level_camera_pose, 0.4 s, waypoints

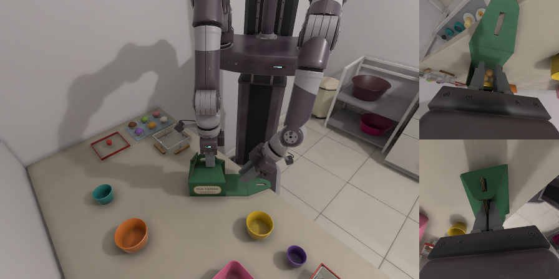R -19 543 519, 0 100 -1, 2 1 100, 8. L 94 614 515, -59 80 0, -1 0 -100, 23. Base. Camera 666, -3 65 76, 100 4 0
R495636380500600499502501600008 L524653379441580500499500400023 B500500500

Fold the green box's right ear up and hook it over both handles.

R495635380500600499502501600004 L548654378441581500499499400017
